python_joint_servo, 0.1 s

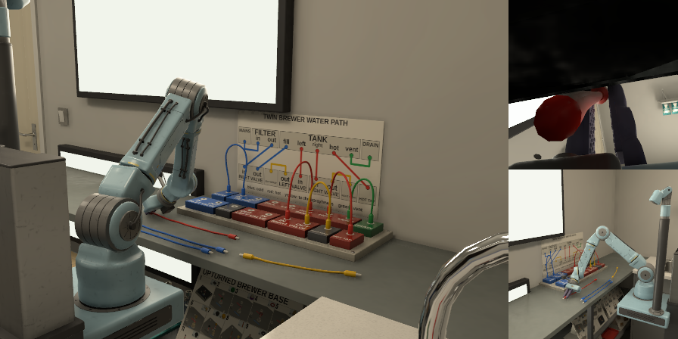R joints -9 46 22 113 84 36 18, 494 350 14, 4 79 -61, -100 5 0, 12. Torso joints 536. Base. Camera -575 -856 474, 79 58 -19, 59 -81 2
arm.servo_j([-0.154, 0.801, 0.379, 1.978, 1.470, 0.630, 0.305])
arm.gripper.move(0.012)
torso.move(0.536)
base.move(0.000, 0.000, 0.000)

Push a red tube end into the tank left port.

arm.servo_j([-0.159, 0.746, 0.367, 1.982, 1.408, 0.627, 0.403])
arm.gripper.move(0.000)
